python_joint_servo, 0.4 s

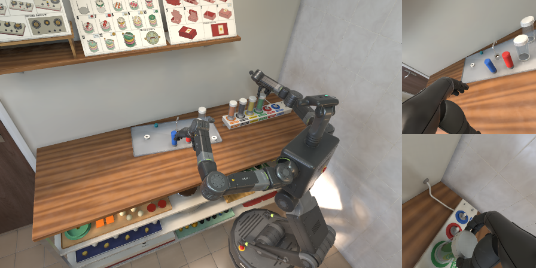R joints 90 35 -75 37 41 -108 102, 582 -511 1018, 0 0 -100, -33 -94 0, 50, tips 15 11 124, 24 76 126, 6 77 125, -10 43 56, -22 42 51. L joints 117 66 -100 103 81 -71 38, 510 339 1109, 0 0 -100, -100 0 0, 96, tips 15 12 123, 21 -106 124, 4 -106 125, -13 -107 122, -28 -104 102. Torso joints 303. Base. Camera -201 990 2064, 51 -54 -68, -70 -71 4
right.servo_j([1.571, 0.606, -1.301, 0.644, 0.716, -1.886, 1.784])
right.gripper.move(0.050)
right.move_thumb(0.015, 0.011, 0.124)
right.move_index(0.024, 0.076, 0.126)
right.move_middle(0.006, 0.077, 0.125)
right.move_ring(-0.010, 0.043, 0.056)
right.move_little(-0.022, 0.042, 0.051)
left.servo_j([2.049, 1.158, -1.747, 1.793, 1.406, -1.241, 0.669])
left.gripper.move(0.096)
left.move_thumb(0.015, 0.012, 0.123)
left.move_index(0.021, -0.106, 0.124)
left.move_middle(0.004, -0.106, 0.125)
left.move_ring(-0.013, -0.107, 0.122)
left.move_little(-0.028, -0.104, 0.102)
torso.move(0.303)
base.move(0.000, 0.000, 0.000)

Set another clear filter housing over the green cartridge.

right.servo_j([1.561, 0.628, -1.300, 0.694, 0.718, -1.879, 1.769])
right.move_thumb(0.015, 0.010, 0.124)
right.move_index(0.024, 0.078, 0.126)
right.move_middle(0.006, 0.078, 0.125)
right.move_ring(-0.011, 0.042, 0.056)
right.move_little(-0.021, 0.041, 0.051)
left.servo_j([2.049, 1.156, -1.748, 1.790, 1.407, -1.240, 0.669])
